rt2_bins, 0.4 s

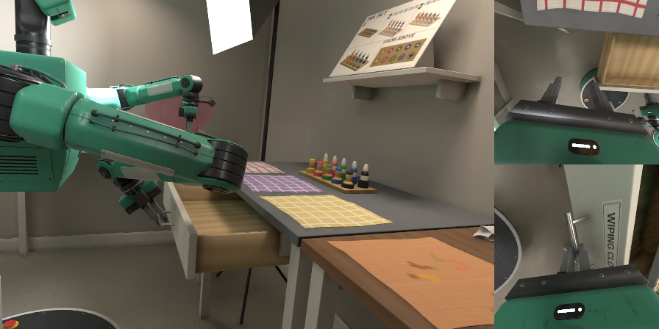R 368 -2 701, 61 0 -79, 79 0 61, 10. L 500 376 919, 0 0 -100, -10 -99 0, 59. Base. Camera 281 -927 1040, 35 92 -17, 94 -34 8

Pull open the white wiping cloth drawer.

0 120 127 128 128 126 129 242 128 128 128 128 128 128 118 128 128 128
